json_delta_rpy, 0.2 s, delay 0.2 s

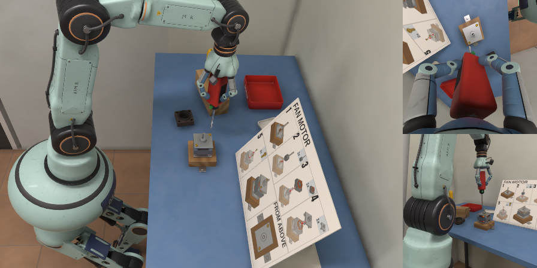R 351 157 254, -3 -2 -100, -75 66 1, 38, tips 0 -25 144, 28 10 146, -24 13 145. Base. Camera 356 -683 998, -3 67 -74, 99 12 7

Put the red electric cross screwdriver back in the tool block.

{"arm": {"position": {"x": 0.8, "y": 48.1, "z": 2.4}, "rotation": {"roll": -0.6, "pitch": 0.3, "yaw": -7.5}, "grip": 0.17, "index": {"index_x": 1.2, "index_y": -1.4, "index_z": -0.3}, "middle": {"middle_x": 1.2, "middle_y": 1.3, "middle_z": -0.1}}}
